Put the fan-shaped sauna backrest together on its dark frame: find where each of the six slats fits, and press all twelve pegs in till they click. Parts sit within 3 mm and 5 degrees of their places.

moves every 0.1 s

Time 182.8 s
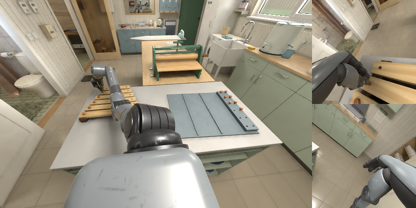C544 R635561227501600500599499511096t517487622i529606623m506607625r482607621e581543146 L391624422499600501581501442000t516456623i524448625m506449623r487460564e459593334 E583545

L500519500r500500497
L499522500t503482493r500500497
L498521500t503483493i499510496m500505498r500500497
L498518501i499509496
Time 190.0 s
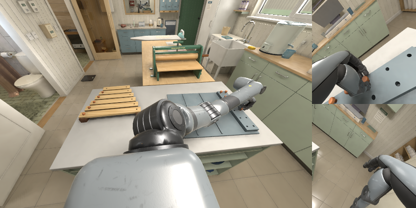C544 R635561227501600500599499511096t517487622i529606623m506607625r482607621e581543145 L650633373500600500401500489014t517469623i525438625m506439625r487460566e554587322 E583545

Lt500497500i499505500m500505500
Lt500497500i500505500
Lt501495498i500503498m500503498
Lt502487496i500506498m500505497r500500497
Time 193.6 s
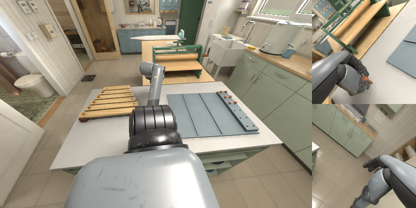C544 R635561227501600500599499511096t517487622i529606623m506607625r482607621e581543145 L496615411501600500478500402009t517467623i525441624m506442624r486457557e490618316 E583545

L446500513500487501500t502484495i499508497m500508496
L446499513500487500500t502482494i499509497m500509496
L446500512501487500500
L446500512501487501500t502483494
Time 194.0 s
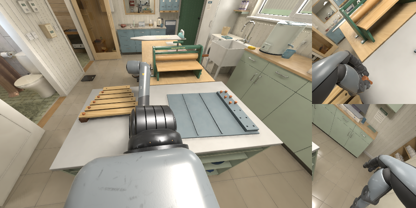C544 R635561227501600500599499511096t517487622i529606623m506607625r482607621e581543145 L472615417501600500498500400008t517466623i525441624m506442624r486457557e483616319 E583545

L446500513500487501500
L446500513500488501500
L446500513500488501500
L446500513500487501500
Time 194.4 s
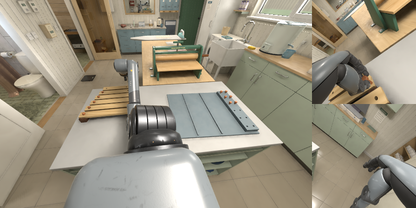C544 R635561227501600500599499511096t517487622i529606623m506607625r482607621e581543145 L448615423500600499517499401008t517466623i525441625m506442625r486457557e475610324 E583545

L446500513501487501500
L446500513501487501500
L446500513501487501500
L446500513501487501500
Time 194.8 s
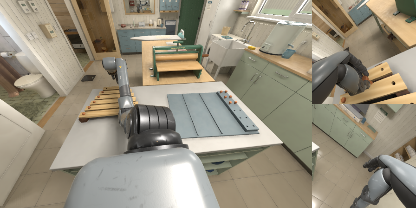C544 R635561227501600500599499511096t517487622i529606623m506607625r482607621e581543145 L424615429500600499536499407008t517466623i525441625m506442625r486457557e466601330 E583545

L445501513501487501500
L446501513500488501500
L449502513500491501500
L453504513501494501500
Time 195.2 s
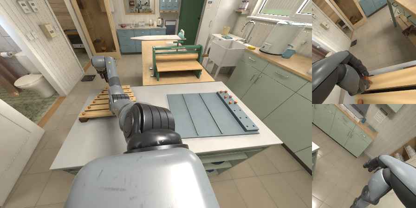C544 R635561227501600500599499511096t517487622i529606623m506607625r482607621e581543145 L401615434501600499550499413008t517466623i525441625m506442625r486457557e458586337 E583545

L464507509501497501500
L477509505
L489507503
hold
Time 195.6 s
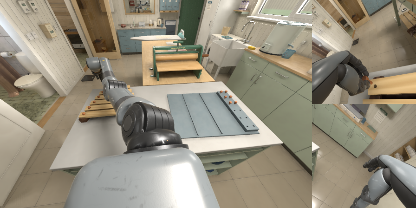C544 R635561227501600500599499511096t517487622i529606623m506607625r482607621e581543145 L392618436500600499551499414008t517466623i525441625m506442625r486457557e455571343 E583545

hold
hold
hold
L500502499
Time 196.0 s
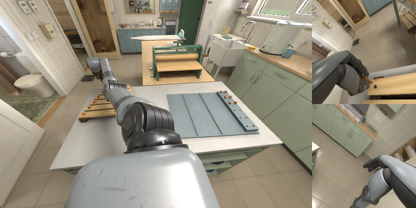C544 R635561227501600500599499511096t517487622i529606623m506607625r482607621e581543145 L392618436500600500551500414008t517466623i525441625m506442625r486457557e455571343 E583545

L501503497
L502504496
L501505496
L501505497501500500500
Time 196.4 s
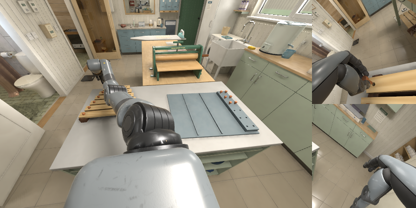C544 R635561227501600500599499511096t517487622i529606623m506607625r482607621e581543145 L393620435500600500551500414008t517466623i525441625m506442625r486457557e455575341 E583545

L501505498
L500505499
L500505500
L500504500
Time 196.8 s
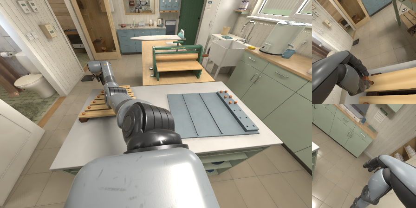C544 R635561227501600500599499511096t517487622i529606623m506607625r482607621e581543145 L393623435500600500551501414008t517466623i525441625m506442625r486457557e455578340 E583545

L500504500
L500505500
L500506500
L500506500
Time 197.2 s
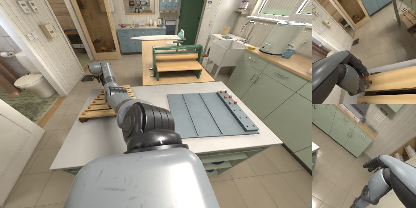C544 R635561227501600500599499511096t517487622i529606623m506607625r482607621e581543145 L393625435500600500551500414008t517466623i525441625m506442625r486457557e455578340 E583545

L500505500
L500505500
L500505499t501487496i499509497m500508496
Lt501489497i499508498m500507497
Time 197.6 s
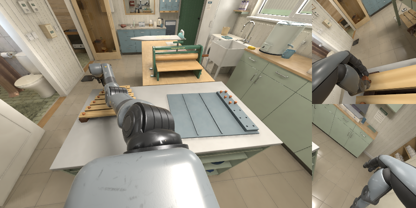C544 R635561227501600500599499511096t517487622i529606623m506607625r482607621e581543145 L393626435500600501551501414008t517466623i525441625m506442624r486457557e455578341 E583545

Lt501487496i499509497
Lt501484495m500508496
Lt502483494i499509496
L500500500500500500500
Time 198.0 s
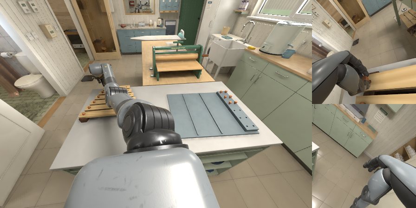C544 R635561227501600500599499511096t517487622i529606623m506607625r482607621e581543145 L393626435500600501551501414008t516466623i525442624m506442624r486457557e456578340 E583545

hold
hold
hold
Lt501490497i500506498m500505498
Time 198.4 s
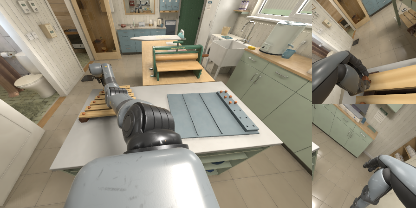C544 R635561227501600500599499511096t517487622i529606623m506607625r482607621e581543145 L393626435500600501551501414008t517466623i525441624m506442624r486457557e456578340 E583545

Lt500498500i500501500m500501500
Lt500501500i500499500m500499500
Lt500501500i500499500m500499500
Lt500502500i500498500m500498500
Lt500502500i500498500m500497500
Lt500503500i500497500
Lt500502500
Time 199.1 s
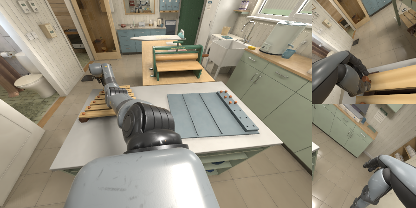C544 R635561227501600500599499511096t517487622i529606623m506607625r482607621e581543145 L393626435500600501551501414016t516470623i525438625m506438625r486457557e456578340 E583545

L500500500t500501500i500498500m500497500r500502504
Lr500503506
L500496500i500499500r500502507
L500487500499499500500r500501506
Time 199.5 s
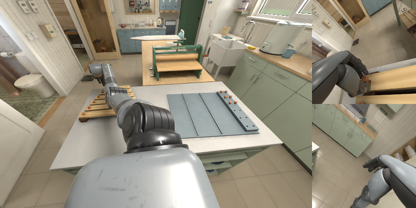C544 R635561227501600500599499511096t517487622i529606623m506607625r482607621e581543145 L393626435500600501551501414019t516471623i525436625m506435625r487460562e456578340 E583545

L500482500t500496500i500504500m500505500r500500505
L502486501499500499500i500505500r500500503
L502493501t500496500m500505500
L501497501t500496500i500505500m500506500
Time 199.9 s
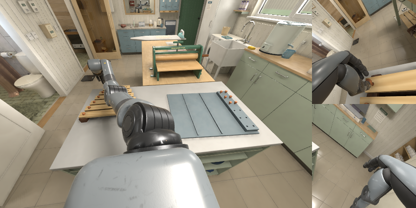C544 R635561227501600500599499511096t517487622i529606623m506607625r482607621e581543145 L394620435500600499552499414011t516468623i525440625m506440625r487460567e455576341 E583545

Li500505500m500505500
Lt500497501i500505500m500506500
L500501500t500497501i499506500m500506500
L500502500t500496500
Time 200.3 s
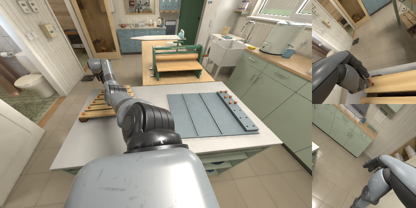C544 R635561227501600500599499511096t517487622i529606623m506607625r482607621e581543145 L394620435500600499552499414002t516464624i524445625m506447625r487460567e455576341 E583545

L500504500t500494500
L500507500t501495499i500503499m500502499
L500510500t501489496i500506497m500504497r500500498
L500511500t502487495i499507497m500505497r500500497
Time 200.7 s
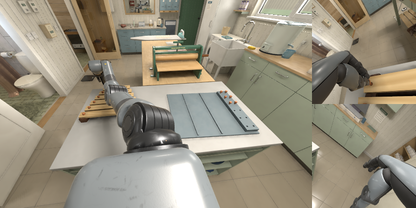C544 R635561227501600500599499511096t517487622i529606623m506607625r482607621e581543145 L394623436500600499552499414000t517460624i524449625m506451623r487460567e456576341 E583545

L501513499500500500500t502484494i499508497m500505498
L500514500t503481492i499510496m500507496r500500497
L500516500t502483494i499509497m500505498r500500497
L500520500t503483493i499509496m500505497
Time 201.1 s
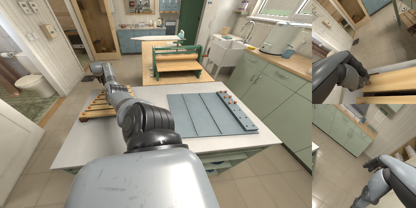C544 R635561227501600501599499511096t517487622i529606623m506607625r482607621e580543146 L394625436499600500551500414000t516458623i524449625m506452623r487460563e456576342 E583545

L499522500t503482493m500506497r500500497
L499519500i499510496
L499516500r500500497
Lr500499497
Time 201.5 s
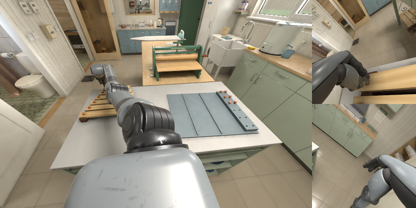C544 R635561227501600501599499511096t517487622i529606623m506607625r482607621e580543146 L393628437499600500551501414000t516458623i524449625m506452623r487460559e456575344 E583545

L499516500
Lt503483493
Li499509496r500499499
L499511500
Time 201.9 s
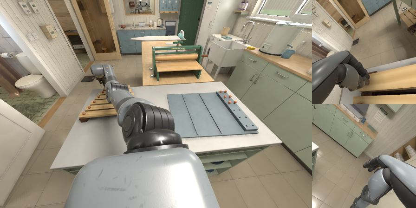C544 R635561227501600501599499511096t517487622i529606623m506607625r482607621e580543146 L393628437499600500551501414000t516457623i524449625m506452623r487458557e456574344 E583545

L499499500
L499488500i499510496r500499500
L500478500
L501476498
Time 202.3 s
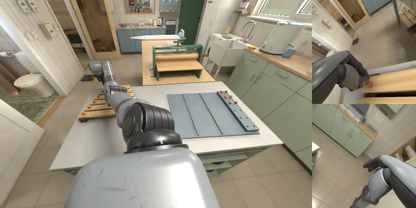C544 R635560227501600500599499511096t517487622i529606623m506607625r482607621e581543145 L394622435500600499552499414000t516457623i524449625m506452623r486457557e456577340 E583545

L500481498i499509496m500506497
L500488500
hold
hold
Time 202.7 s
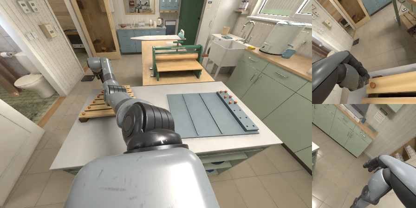C544 R635561227501600500599499511096t517487622i529606623m506607625r482607621e581543145 L394618435500600499552499414000t516457623i524449625m506452623r486457557e455576340 E583545

Lt502488495i499507497m500504498r500499498
L500499499t501497499i500502499m500499500
Lt501499499i500501499r500501500
Lt500499499m500499500r500502503
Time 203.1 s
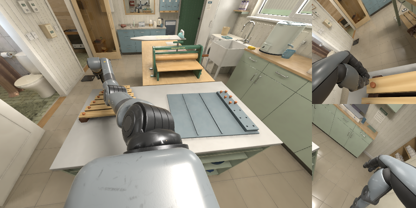C544 R635561227501600500599499511096t517487622i529606623m506607625r482607621e581543145 L394618435500600500552500414000t517459623i524448624m506450624r486457556e455576341 E583545

Li500502500r500502504 B507500500
Lr500501504 B522500500
B536500499
Li500502499r500500502 B543500497
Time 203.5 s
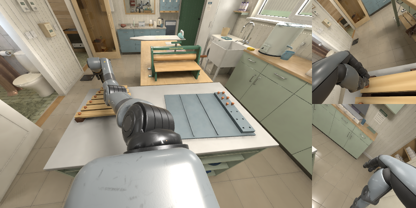C544 R635560227501600500599499511096t517487622i529606623m506607625r482607621e580543145 L394618435501600499552499414000t516459623i524448625m506450623r487459560e454576340 E583545

B541500496
B531500496
B515500499
B511500509
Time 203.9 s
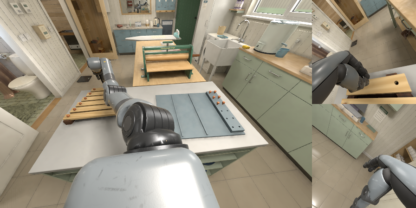C544 R635561227500600500599500511096t517487622i529606623m506607625r482607621e579543145 L393617435500600499552500414000t516459623i524448625m506450623r487459561e453576340 E583545

B521500527
R501500502 L499500500m500501500 B535501542
L507498502 B540501545
B534501536
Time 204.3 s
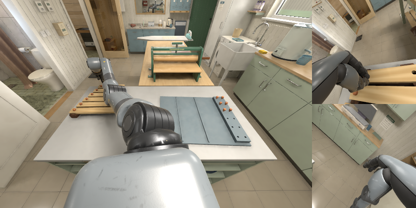C544 R635561227500600500599500511096t517487622i529606623m506607625r482607621e576543144 L393618435500600499552499414000t516459623i524448625m506451624r487459561e453575340 E583545

L501499500 B520500519
R489494498 L492502498
L491503498t501497499
R491495496
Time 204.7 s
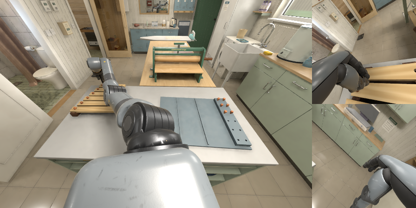C544 R635560227501600500599499511096t517487622i529606623m506607625r482607621e583543146 L395618435501600500552499414000t516459623i524448625m506451624r487459561e457576341 E583545

R502501499
hold
hold
hold
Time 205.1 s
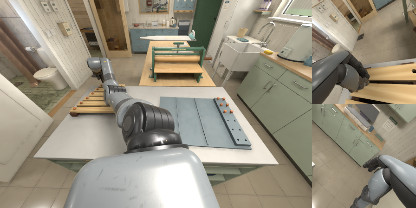C544 R635561227500600500599500511096t517487622i529606623m506607625r482607621e580543145 L394618435500600499552500414000t517459623i524448625m506451624r487459561e453576340 E583545

hold
hold
L503500500
L513499502500501500500t500499500i500500499m500498501r500500501
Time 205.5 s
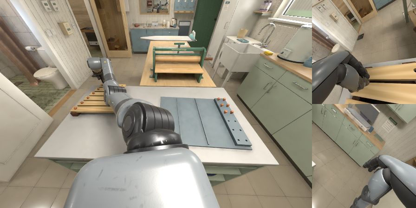C544 R635561227501600500599499511096t517487622i529606623m506607625r482607621e581543145 L395618435500600500551499414000t517459623i524448625m506451624r487459561e455576340 E583545

L523499504500502500500t500505500i501494500m500492501r500501503
L535500505500504500500t500512501i501487501m500486501r500501505
L546500506500505500500t500513501i501487501m500485501r500501505
L552500506500505500500i501491500m500490500
